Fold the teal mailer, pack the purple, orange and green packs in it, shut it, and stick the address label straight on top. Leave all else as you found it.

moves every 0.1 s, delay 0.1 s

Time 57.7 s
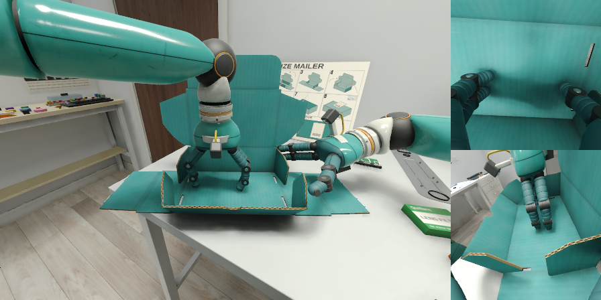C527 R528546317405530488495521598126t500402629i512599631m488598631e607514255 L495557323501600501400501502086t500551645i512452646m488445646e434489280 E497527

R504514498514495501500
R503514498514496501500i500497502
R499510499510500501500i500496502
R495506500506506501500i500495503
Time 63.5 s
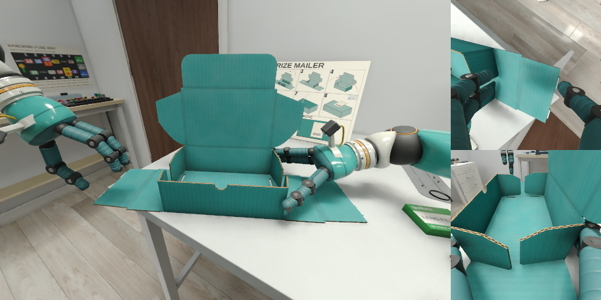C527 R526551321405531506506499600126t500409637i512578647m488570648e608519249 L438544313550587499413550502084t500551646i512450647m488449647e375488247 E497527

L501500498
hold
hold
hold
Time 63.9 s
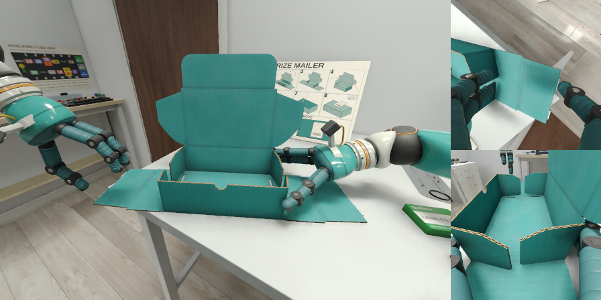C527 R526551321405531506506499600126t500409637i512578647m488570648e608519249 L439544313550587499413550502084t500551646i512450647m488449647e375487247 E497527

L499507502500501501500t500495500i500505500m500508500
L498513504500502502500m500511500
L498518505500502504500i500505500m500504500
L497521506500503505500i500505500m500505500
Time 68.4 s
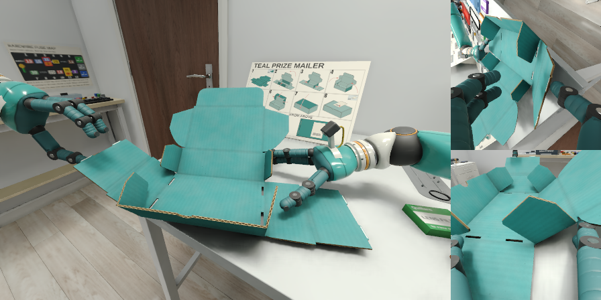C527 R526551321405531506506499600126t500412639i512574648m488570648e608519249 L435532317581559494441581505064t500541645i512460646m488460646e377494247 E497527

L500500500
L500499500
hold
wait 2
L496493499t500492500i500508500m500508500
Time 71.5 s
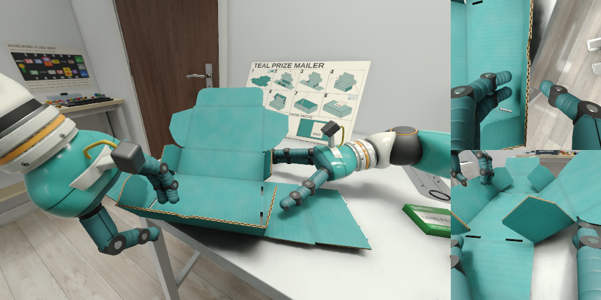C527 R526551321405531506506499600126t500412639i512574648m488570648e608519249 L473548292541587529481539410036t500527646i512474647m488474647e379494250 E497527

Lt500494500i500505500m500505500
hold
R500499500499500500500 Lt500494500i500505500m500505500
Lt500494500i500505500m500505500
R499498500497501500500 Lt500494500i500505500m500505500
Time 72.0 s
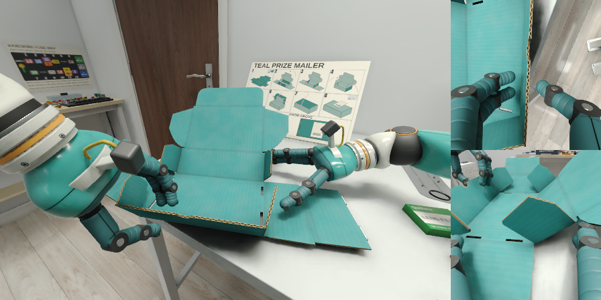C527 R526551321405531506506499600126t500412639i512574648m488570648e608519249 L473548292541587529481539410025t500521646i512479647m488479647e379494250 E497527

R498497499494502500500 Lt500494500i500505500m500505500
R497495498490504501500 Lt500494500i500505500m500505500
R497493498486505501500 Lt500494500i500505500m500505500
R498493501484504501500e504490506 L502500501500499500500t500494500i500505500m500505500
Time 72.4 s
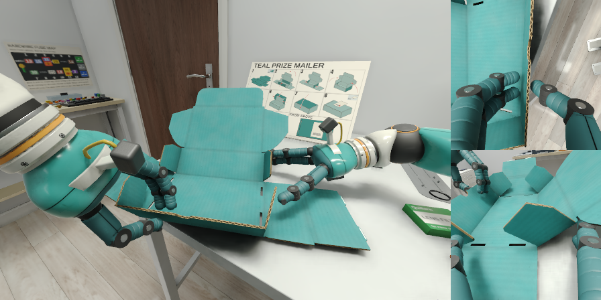C527 R525549320405531507510511599126t500412639i512574648m488570648e609518249 L473548292541587529481539410012t500514646i512485647m488485647e379494250 E497527

R499492505483504501500e501488510 L506500502500498500500t500494500i500505500m500505500
R500493510483503500500 L511500503500496500500t500494500i500505500m500505500
R501493515485502499500 L514500504500494500500t500499500i500505500m500505500
R501496517488501499500 L517502506500493500500i500506500m500501500
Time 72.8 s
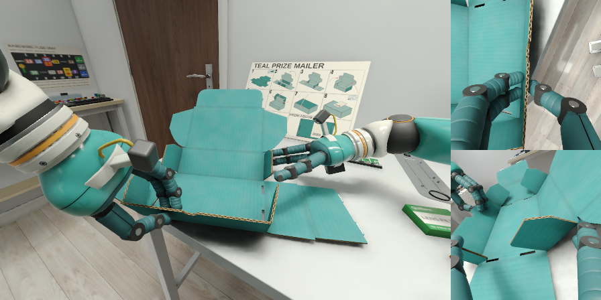C527 R525546323405532504515536592126t500412639i512574648m488570648e609514253 L477548293539587530485538409001t500508646i512490647m488490647e382495252 E497527

R502497519492501499500 L520501507500493500500t500493497i500504498m500505498
R503499519496499498500 L521500507500492500500t500479489i500511494m500513494
R503500519 L521500507500492500500t500469481i500519489m500521489
R502500517500499498500 L519501507500493500500t500468479i500523487m500524487
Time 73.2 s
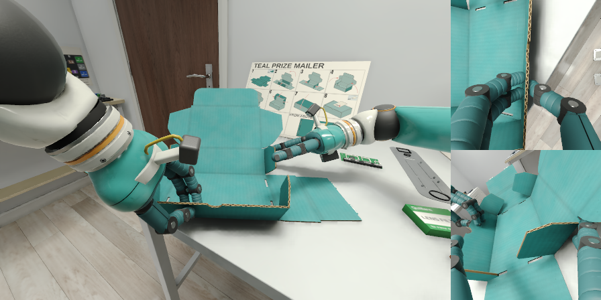C527 R526545331406533500516545588126t500412639i512575648m488570648e604511260 L485548296536587534496538408000t500507645i512492646m488492646e390500258 E497527

R502501514501499498500 L516501506500494500500t500470480i500524487
R501500511501499498500 L512501504500495500500m500524487
R500500507500499499500 L508501502500497500500
L504501501
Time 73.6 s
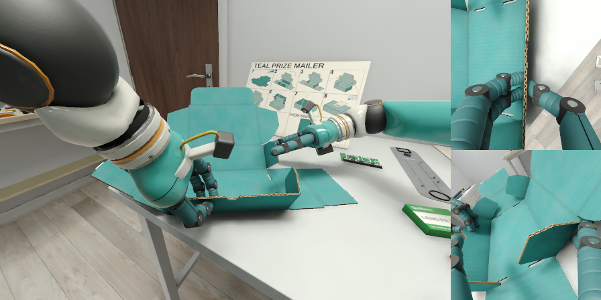C527 R527545337407536499516544588126t500412639i512575648m488570648e597509267 L491549298533587537504538408000t500506645i512492646m488492646e399504262 E497527

hold
L501500500500500500500
hold
hold
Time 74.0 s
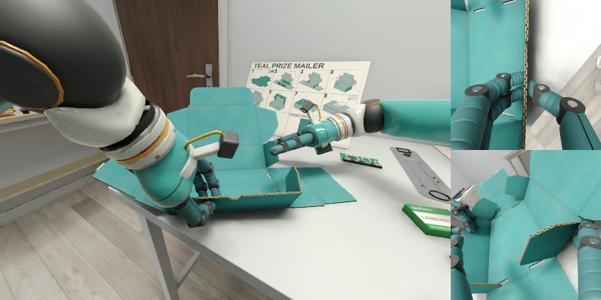C527 R527545337407536499516544588126t500412639i512575648m488570648e597509267 L492549298532587537504538408000t500506645i512492646m488492646e400504263 E497527

hold
R500500499
R500500498
hold
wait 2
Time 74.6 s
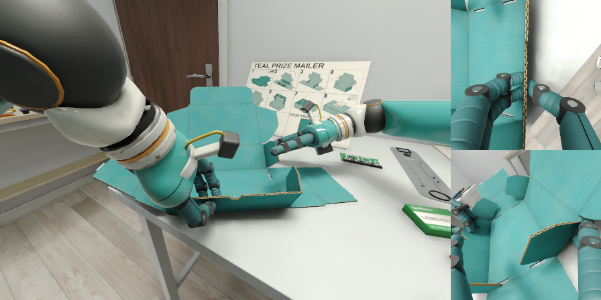C527 R527545337407536499516544588126t500412639i512575648m488570648e597509266 L492549298532587537504538408000t500506645i512492646m488492646e400504263 E497527

Rt500496497i500509495m500507497
Rt500493494
Ri500509495
Ri500509495
Ri500508495
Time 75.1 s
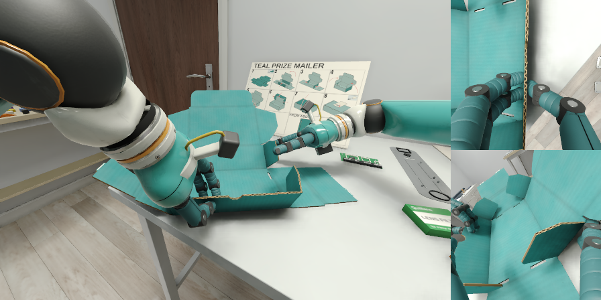C527 R527545337407536499516544588126t500406634i512582644m488577645e597509266 L492549298532587537504538408000t500506645i512492646m488492646e400504263 E497527

Ri500504497
Ri500499500
Ri500494503
Ri500492504
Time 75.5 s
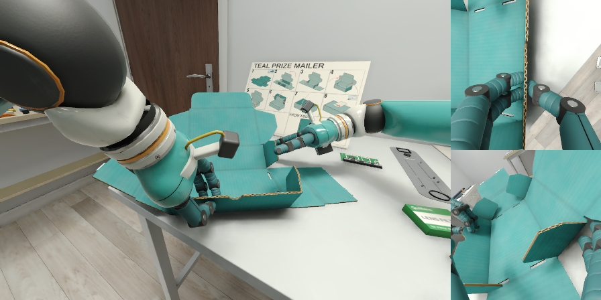C527 R527545337407536499516544588126t500405633i512586642m488577645e597509266 L492549298532587537504538408000t500506645i512492646m488492646e400504263 E497527

Ri500492503
hold
Ri500495501
Ri500494502
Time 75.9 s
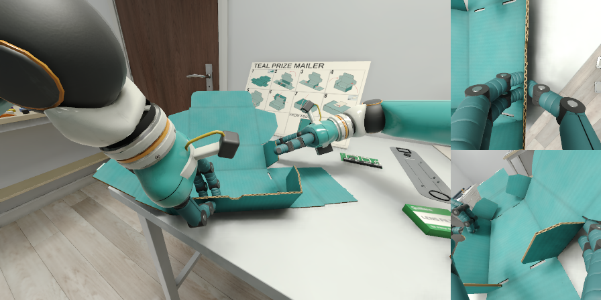C527 R527545337407536499516544588126t500405633i512579645m488577645e597509266 L492549298532587537504538408000t500506645i512492646m488492646e400504263 E497527

Ri500493502
Ri500494503
Ri500496503
Ri500498502
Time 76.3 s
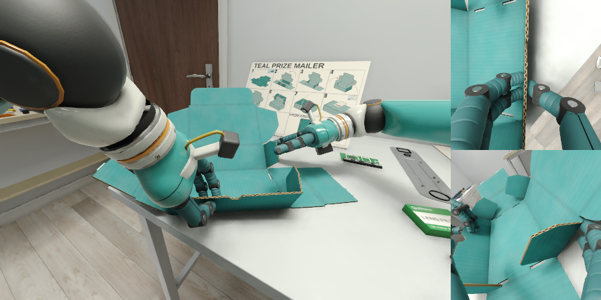C527 R527545337407536499516544588126t500405633i512575646m488577645e597509266 L492549298532587537504538408000t500506645i512492646m488492646e400504263 E497527

R499501500i500501501 L500501501
R496501499i500502499 L500502501i500525486
R493501498i500503498 L500503501
R490501498i500502498 L500504501
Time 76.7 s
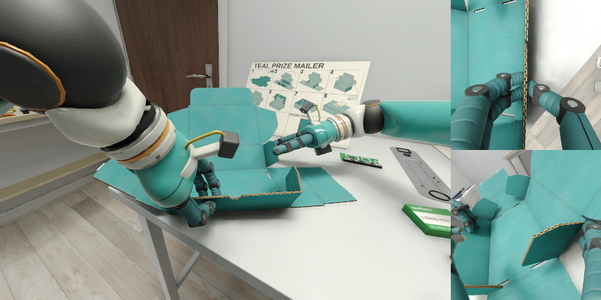C527 R526545337407536499516544588126t500405633i512578646m488577645e597509266 L492549299533587538504538408000t500506645i512492646m488492646e400504263 E497527

R490501498i500500498 L500504502499500500500
R493500498501500500500i500497500 L499504502498500500500
R497500497502499500500i500492503 L499504503496500500500
R500499496503499500500i500488505 L499504504494500500500
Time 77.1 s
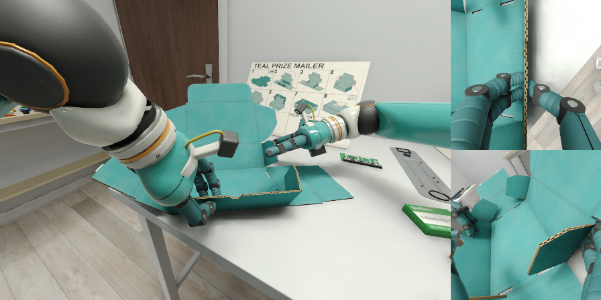C527 R523546336407536500516543589126t500405633i512581642m488577645e597510266 L492549299533587536504537407000t500506645i512492646m488492646e400504263 E497527

R500498495504499500500i500487507 L499503505491500500500e502493506
R500497493505499500500i500491506 L499503506489500500500e503492507
R500497492506498500500i500491505 L499503507488500500500
R501498491506498500500i500494504 L499503506488500499500
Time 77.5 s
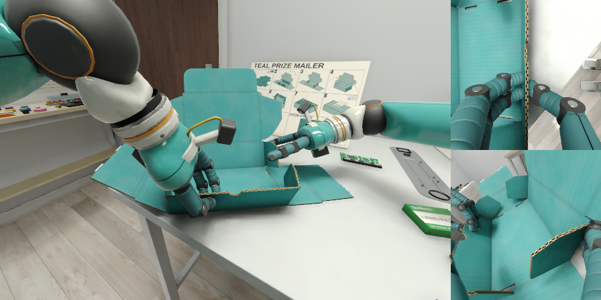C527 R523545333407536501515537592126t500405633i512576646m488577645e600511264 L492548300534591525504525403000t500506645i512492646m488492646e400501265 E497527

R500499491506498501500i500495502 L499504506487500499500
R500500491506498501500i500497501 L499504506487500499500
R500500491506497500500i500503497 L499504506488500500500
R500501492505498500500i500507495e507499495 L499505505490500500500
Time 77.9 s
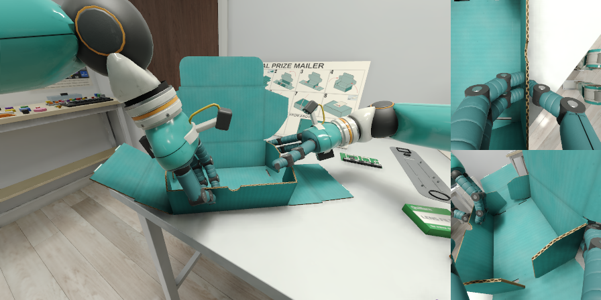C527 R524545330407536502513529595126t500405633i512577646m488577645e604512260 L492548302536593509505508400000t500506645i512492646m488492646e402500267 E497527

R500501494504499500500i500507494m500499501 L499505503491500500500
R501501495503499500500i500502497m500496502 L499506502493500500500
Ri500496501m500491504 L500506502496500500500
R500500499i500494504m500487506
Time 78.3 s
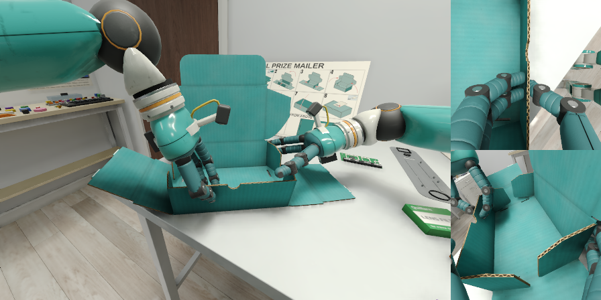C527 R524545327407536503512523597126t500405633i512583641m488582643e606512258 L492547303536593499505497400000t500506645i512493646m488492646e405499268 E497527

Ri500492506
Ri500492506
Ri500491505
Ri500490505
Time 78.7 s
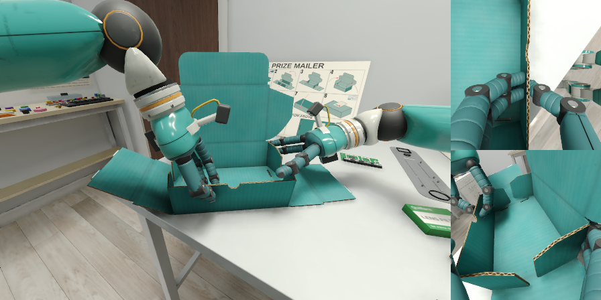C527 R524545327407536503512523597126t500405633i512578645m488578645e606512258 L492547303536593498505496400000t500506645i512493646m488492646e405499269 E497527

Ri500491504
Ri500493503
hold
hold
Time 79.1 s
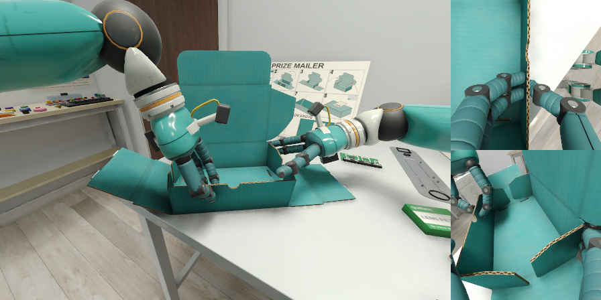C527 R524545327407536504513523597126t500405633i512574647m488576646e607512257 L492547303536593498505496400000t500506645i512493646m488492646e405499269 E497527

R496502498499498500500 L500506501498500500500
R496503498497498500500 L500506502497500500500
R495504498497498501500 L500506502497500500500
R495504498498497501500 L500506502497500500500i500523487m500522488
R496504497500497500500
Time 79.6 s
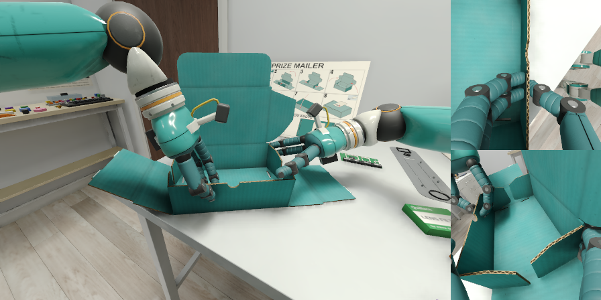C527 R524546327407536503512525596126t500405633i512574648m488576646e606512258 L491547304536593496504494400000t500506645i512493646m488493646e406499269 E497527

R496504497502497500500
R497504497503497500500 L500506500
R497505497502496500500
R497505497502496501500
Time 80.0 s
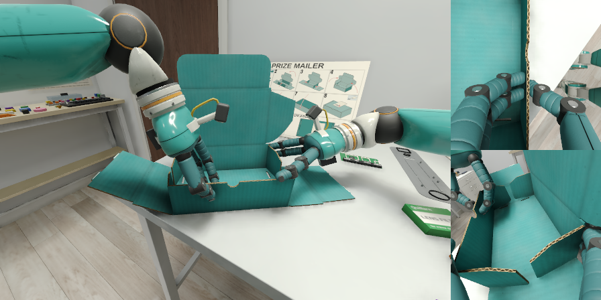C527 R524547327407536502511522597126t500405633i512574647m488576646e605513258 L491547304537593495504492400000t500506645i512493646m488493646e406499269 E497527

R497504497502497501500
R497504497502497500500
R497505497502497500500
Ri500503498
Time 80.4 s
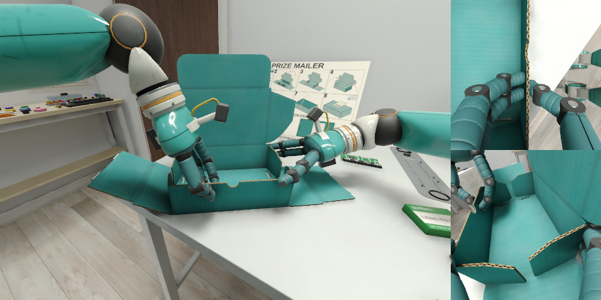C527 R525548327407536502508517598126t500405633i512575647m488575646e605513258 L491547304537593495504492400000t500506645i512493646m488493646e406499269 E497527

Rt500501501i500505496
Rt500502502i500508494
hold
Rt500503503i500501500
